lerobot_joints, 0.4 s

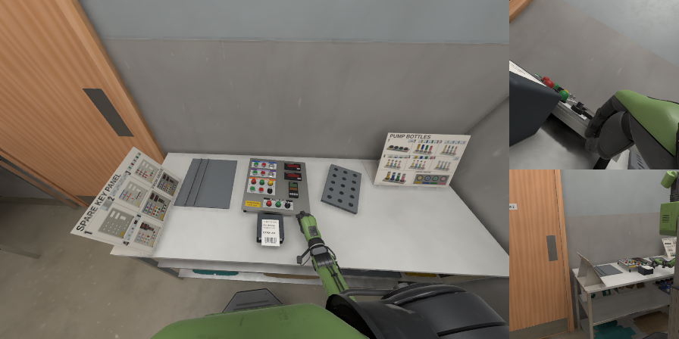R joints -15 14 73 23 14, 450 -257 48, 69 2 -72, 72 1 69, 0, tips 15 40 124, 24 54 125, 6 51 123, -10 40 66. Torso joints 930. Base. Camera 125 -7 822, 64 -7 -76, -10 -99 0
{"j1.pos": -14.8, "j2.pos": 13.9, "j3.pos": 73.1, "j4.pos": 22.8, "j5.pos": 14.0, "grip.pos": 0, "thumb_x.pos": 15.3, "thumb_y.pos": 39.7, "thumb_z.pos": 124.0, "index_x.pos": 23.6, "index_y.pos": 54.4, "index_z.pos": 125.2, "middle_x.pos": 6.0, "middle_y.pos": 50.7, "middle_z.pos": 123.4, "ring_x.pos": -9.9, "ring_y.pos": 39.8, "ring_z.pos": 65.9, "t1.pos": 930.1, "forward.pos": 0.0, "left.pos": 0.0, "turn_left.pos": 0.0}

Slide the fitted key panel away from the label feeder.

{"j1.pos": -13.5, "j2.pos": 14.0, "j3.pos": 71.7, "j4.pos": 23.1, "j5.pos": 14.0, "grip.pos": 0, "thumb_x.pos": 15.4, "thumb_y.pos": 39.7, "thumb_z.pos": 124.0, "index_x.pos": 23.7, "index_y.pos": 54.5, "index_z.pos": 125.2, "middle_x.pos": 6.9, "middle_y.pos": 56.9, "middle_z.pos": 126.5, "ring_x.pos": -9.9, "ring_y.pos": 39.8, "ring_z.pos": 66.0, "t1.pos": 929.8, "forward.pos": -0.1, "left.pos": 0.0, "turn_left.pos": 0.0}
